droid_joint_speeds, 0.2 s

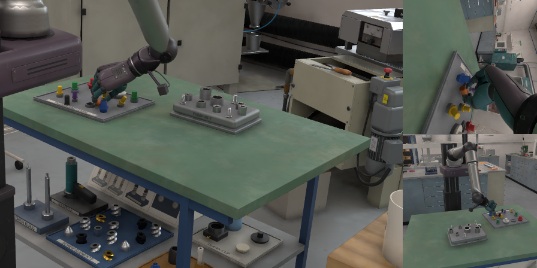R joints -4 80 -7 68 -123 -75 -28, 543 162 36, 27 62 -74, -92 39 0, 13, tips 15 27 125, 15 66 125, 7 43 74, -10 41 66, -21 39 60. Torso joints 876. Base. Camera -863 -917 621, 82 44 -36, 49 -87 7

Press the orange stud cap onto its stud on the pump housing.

[-0.02, 0.02, -0.02, 0.01, 0.01, 0.06, 0.01, 0.92, 0.000, 0.030, 0.000, 0.001, -0.021, 0.000, 0.000, 0.000, 0.000, 0.000, 0.000, 0.000, 0.000, 0.000, 0.000, 0.000, 0.000, 0.000, 0.00]
